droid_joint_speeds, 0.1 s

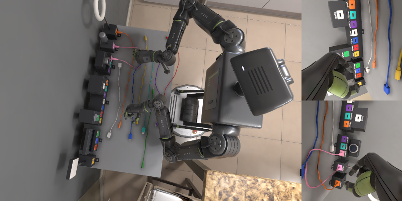R joints 59 49 -85 129 1 -90 25, 477 -217 146, 47 -66 -59, 81 58 0, 8, tips 15 31 124, 15 63 125, 7 44 74, -10 40 66, -21 39 59. L joints 30 20 -54 118 -26 -106 1, 465 176 125, 26 77 -58, -94 34 3, 19, tips 15 -23 124, 15 -70 126, 6 -44 75, -10 -40 66, -21 -40 59. Torso joints 444. Base. Camera 349 191 1131, 2 -14 -99, -99 -15 1

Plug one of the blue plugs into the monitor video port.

[-0.01, 0.03, 0.00, 0.02, -0.01, 0.02, 0.01, 0.92, 0.000, 0.000, 0.000, 0.000, 0.000, 0.000, 0.000, 0.000, 0.000, 0.000, 0.000, 0.000, 0.000, 0.000, 0.000, 0.01, -0.02, -0.02, 0.00, -0.02, -0.02, -0.01, 0.80, 0.000, 0.000, 0.000, 0.000, 0.000, 0.000, 0.000, 0.000, 0.000, 0.000, 0.000, 0.000, 0.000, 0.000, 0.000, 0.000, 0.031, 0.156, -0.01]
